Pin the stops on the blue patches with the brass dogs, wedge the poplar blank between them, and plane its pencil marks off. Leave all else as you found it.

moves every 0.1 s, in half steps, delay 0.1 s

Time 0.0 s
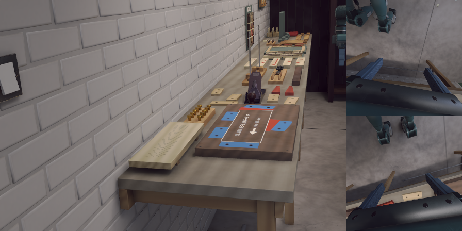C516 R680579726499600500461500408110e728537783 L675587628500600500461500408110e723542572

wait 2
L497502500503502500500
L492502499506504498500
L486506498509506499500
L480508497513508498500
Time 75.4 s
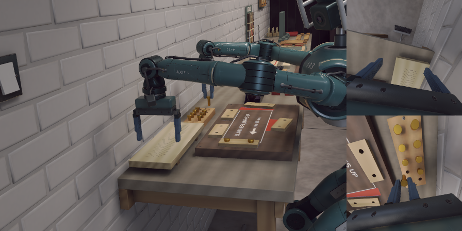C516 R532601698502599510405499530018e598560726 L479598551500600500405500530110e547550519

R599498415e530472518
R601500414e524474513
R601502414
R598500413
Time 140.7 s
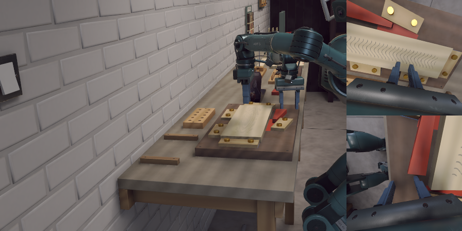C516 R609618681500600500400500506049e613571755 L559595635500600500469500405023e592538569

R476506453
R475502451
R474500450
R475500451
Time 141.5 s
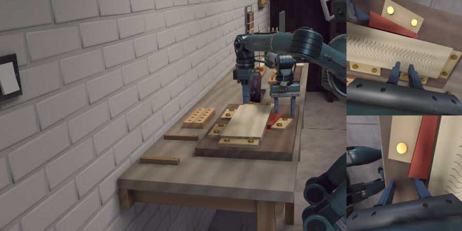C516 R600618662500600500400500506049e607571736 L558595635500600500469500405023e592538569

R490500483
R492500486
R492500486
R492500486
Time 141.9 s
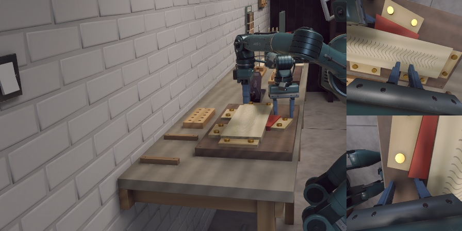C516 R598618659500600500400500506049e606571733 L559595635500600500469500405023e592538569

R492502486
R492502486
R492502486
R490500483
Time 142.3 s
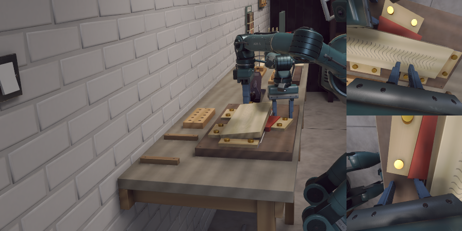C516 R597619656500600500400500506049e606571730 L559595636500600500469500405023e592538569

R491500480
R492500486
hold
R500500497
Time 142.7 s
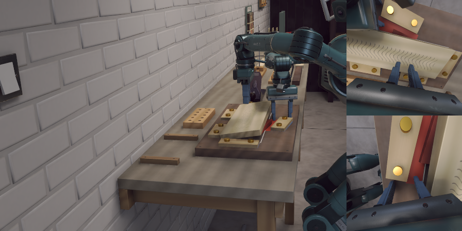C516 R595619654500600500400500506049e606570727 L558595635500600500469500405023e592538569

hold
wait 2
R498500497
R496500491
R494500487
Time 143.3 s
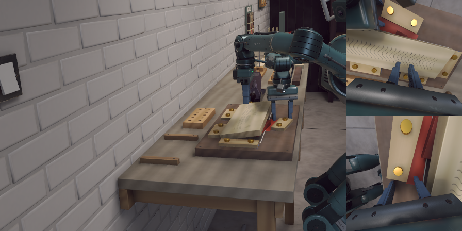C516 R595619653500600500400500506049e606570726 L558595635500600500469500405023e592538569

R494500487
R495500489
R495500486
R494498487
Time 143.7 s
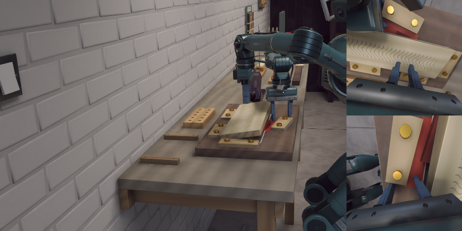C516 R594619652501600501400500505050e606570724 L559595636500600500469500405023e592538569

hold
hold
R503494505497502502481 L491506477500524497500
R512484521 L482510454504550495500
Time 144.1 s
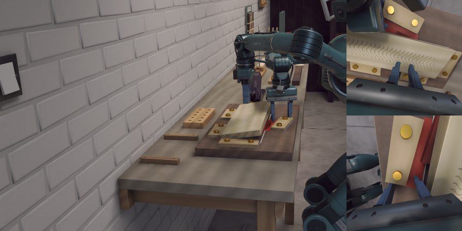C516 R594618652500600501400500504046e606570724 L558595634501600500464500407023e592539568

R512446528 L476514439504568492500
R507414534499504498500e506446533 L475512434504574492500e514530468
R488422562498508494500e512442555 L474514432504576492500e513524474
R469454595499514491500 L474514432504578492500
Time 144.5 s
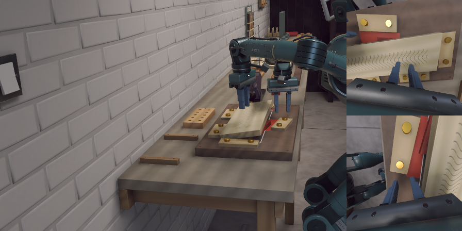C516 R596606658500600500400500506032e607561733 L554598622506600502427506431023e595545561

R457482616498518487500 L474514432504578492500
R453498621498520487500 L473514431504578492500
R451506625498520487500e532510587 L475514430504578492500
R452508622498518487500e536490575 L474514432503578493500
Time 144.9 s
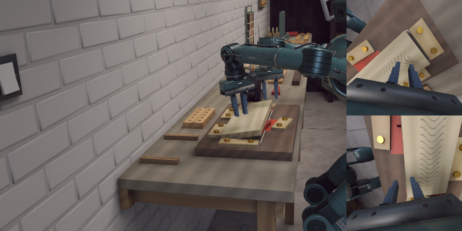C516 R587603682509600497402509519032e613562753 L548601608513599500403513481023e596551557

R456506612499516488500 L476512439503572493500e502508496
R465502589499514491500 L479512446504562495500e500504497
R480502551501508494500 L487506468502538496500
R494502519 L495504486
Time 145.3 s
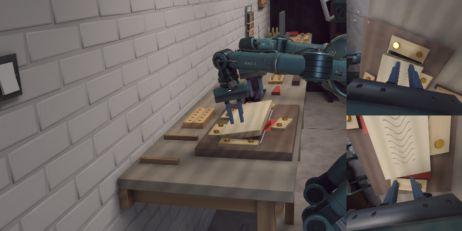C516 R579603704517598494406518530032e618561762 L544603595517598495406517529023e597552557

R500500500
hold
hold
hold
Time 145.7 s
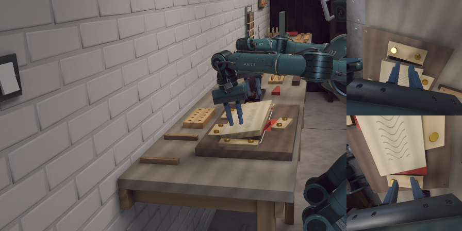C516 R579604704517598495406517530032e618561762 L544603595517598495406518530023e597552557

R503522498 L503524498
R508542494498500501500 L507546495501502502500
R507548493 L509554496
R504538492 L509542499
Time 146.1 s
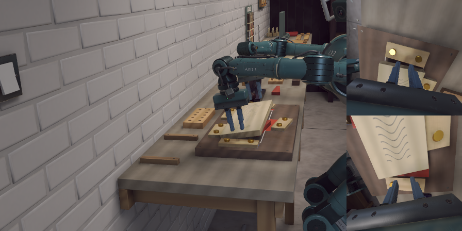C516 R580610703516599494406517530032e618565763 L545611594516599495406517531023e597555555

R502524489 L507526507
R498510484 L508512514
R495500482 L507502520
R492500479 L509500523
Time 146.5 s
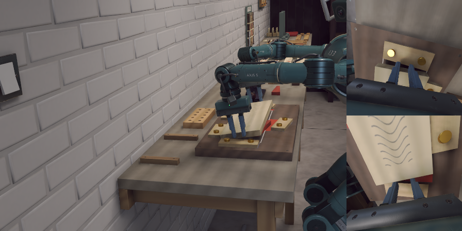C516 R580613701517598496406517530032e617566762 L546614595516599494406517530022e597556555

R493500476
L507500524
hold
hold
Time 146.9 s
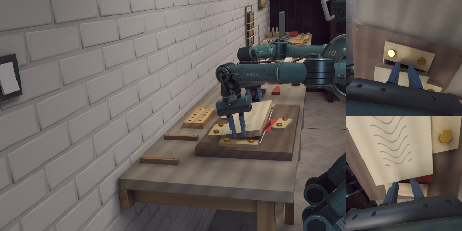C516 R580613701518598498406517530032e617566761 L546614595515599492406517530022e597556555

R493488476495502506500 L507488524508502501500
R493478476496502512500 L506478525510502507500
R483466473498502526500 L495466523513502518500
R469464470500500532500 L481464521516502526500
R449474465497500524500 L463476517514502520500e506488498
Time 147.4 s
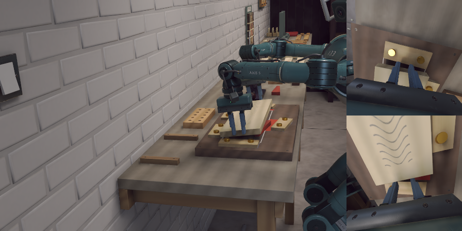C516 R578610701508600501405507530032e617562761 L544610595506600495405507531022e601557552

R435488460495500513500 L446488511e481486518
R427494459 L438494509e467482533
R427494459 L438496509
R431492458 L442494512
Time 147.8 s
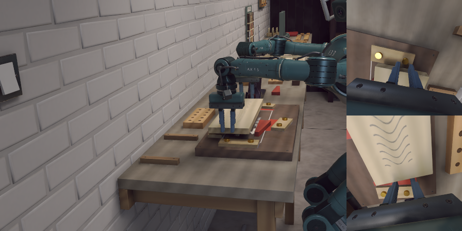C516 R566608699501600503405500530032e613561752 L532609592499600497405500531022e596554557

R441492461 L450494513
R463494465 L471494518
R484494470
hold
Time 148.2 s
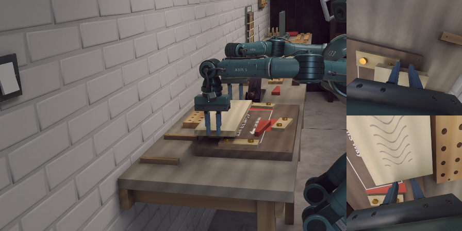C516 R556608696502600503405500530032e610561745 L523609590499600497405500531022e592553561

hold
hold
R496502473 L506502525
R496510473 L506510525
R497510475 L503510522
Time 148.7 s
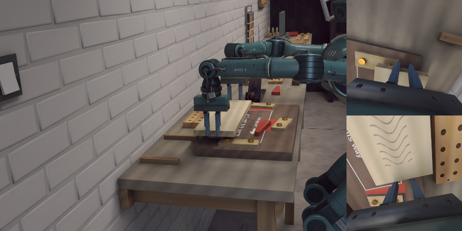C516 R556610696501600503405500530032e610562745 L523611590499600497405500530022e592554561

R498504480 L504504519
R501498487 L502498513
R503496493 L500496507
R504494499 L498494501
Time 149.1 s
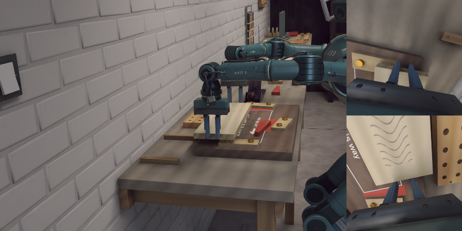C516 R556611696500600501405500530032e610562747 L522612590499600498405500531022e592555561

R505494507 L498494494504500499500
R504496509 L497496492
L498500494
hold
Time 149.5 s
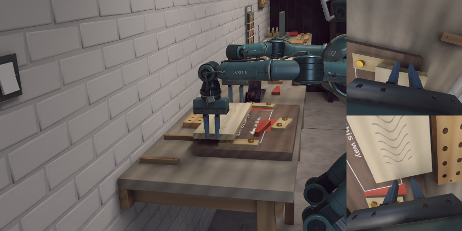C516 R557610697500600500405500530032e611562749 L522611589499600500405499531023e592555561

hold
L500474500500500500528
L505450504
R500500500 L531448530500502500500e514476492
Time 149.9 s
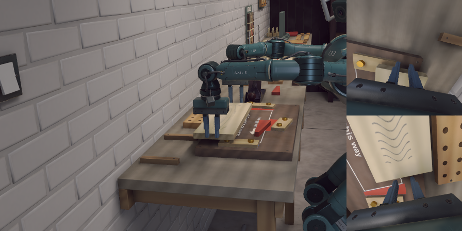C516 R557610697500600500405500530032e611562749 L522608589499600500405499531029e592554561

L560466553
L580484571499504498500
L586498576
L588504580500504500500
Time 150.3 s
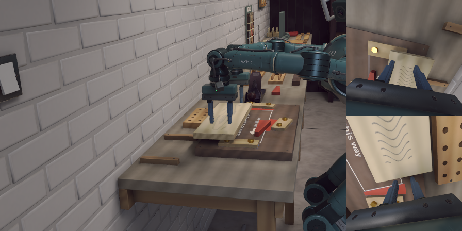C516 R557610697500600500405500530032e611562749 L535602600500600500406500533051e596552557

L591504580500504500500
L591504580502504499500e503490500
L591506580502504499500e497484510
L589506581e490482517
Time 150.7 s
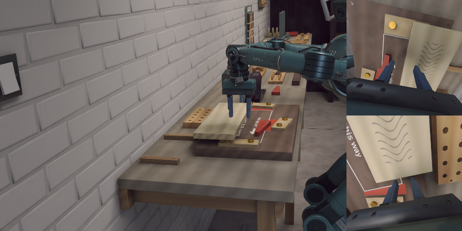C516 R557610697500600500405500530032e611562749 L556603619499600500407499536051e597550557

L588506580500504497500e483480524
L580504571
L566504559
L540504536502502499500
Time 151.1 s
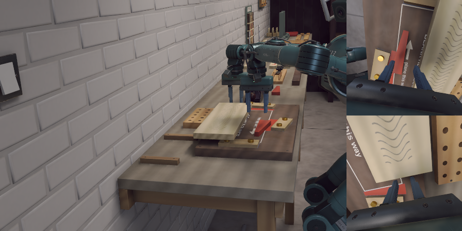C516 R557610697500600500405500530032e611562749 L570603632499600500407500538051e593546562

hold
hold
hold
hold
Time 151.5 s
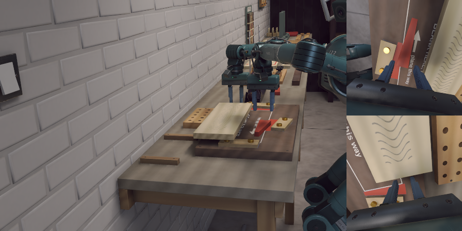C516 R557610697500600500405500530032e611562749 L574604635500600500408500539051e593546563

L500526500
L500552500499502498500
L500558500
L500548500e494508502
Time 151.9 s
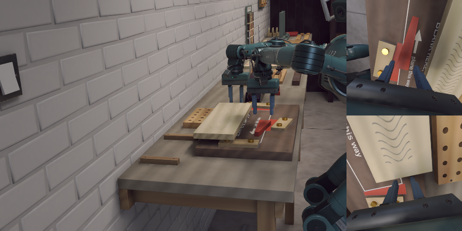C516 R557610697500600500405500530032e611562749 L574611635501600500408501539051e591549564

L502538499e497504500
L500528500e496508501
L500516500
hold
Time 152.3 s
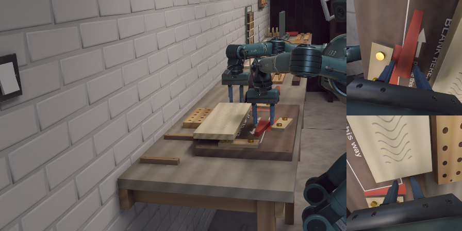C516 R557610697500600500405500530032e611562749 L574618635501600499408501540051e590550564

hold
hold
L500500500500500500478
hold
hold
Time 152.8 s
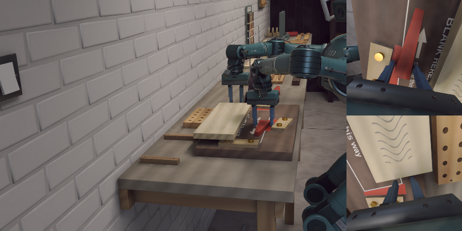C516 R557610697500600500405500530032e611562749 L574618635500600500408501540045e590550564

hold
hold
hold
L503486505
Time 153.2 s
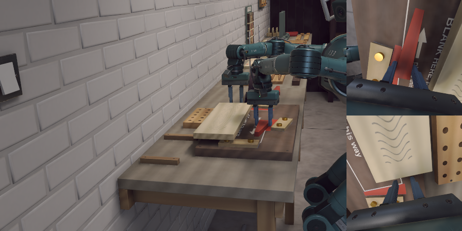C516 R557610697500600500405500530032e611562749 L574618635500600500408501540039e590550564

L508464514
L523460535
L541478562
L554496580e464466574
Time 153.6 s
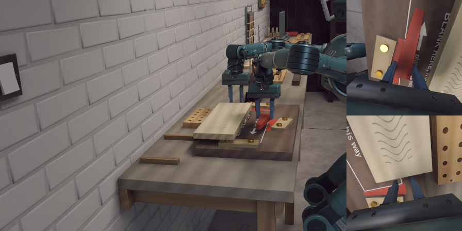C516 R557610697500600500405500530032e611562749 L578612643500600499408500539039e588546570

L558502586e464464584
L558500586e467468592
L558500586502500499500e472474596
L556502583e479480595
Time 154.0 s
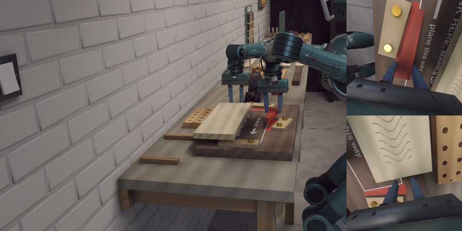C516 R557610697500600500405500530032e611562749 L590612661500600499408500539039e581539589

L552502576e486484591
L538500557
L520500528
hold
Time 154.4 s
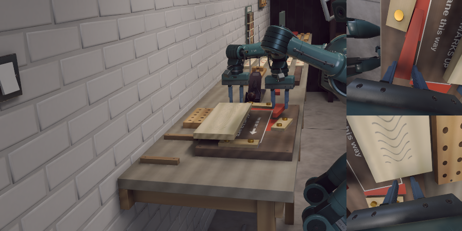C516 R557610697500600500405500530032e611562749 L598613673500600500408500539039e579537604

hold
L499498498
hold
hold
hold
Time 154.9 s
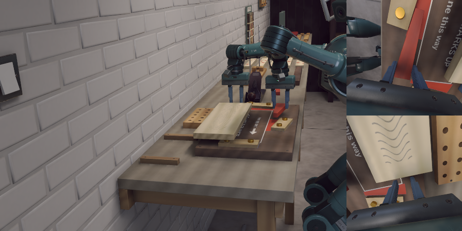C516 R557610697500600500405500530032e611562749 L598613672500600500408500539039e579537603

L497512495
L491524491
L494528492
L498522497
L500514500
